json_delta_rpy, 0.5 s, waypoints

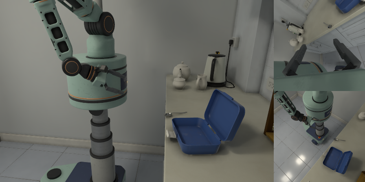R 196 -240 169, 80 42 -42, 10 -79 -60, 80. Camera 391 -1099 431, -14 94 -32, 99 14 0

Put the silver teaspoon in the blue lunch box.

{"arm": {"position": {"x": 84.4, "y": 54.2, "z": -72.1}, "rotation": {"roll": -13.7, "pitch": 10.1, "yaw": 26.3}}}
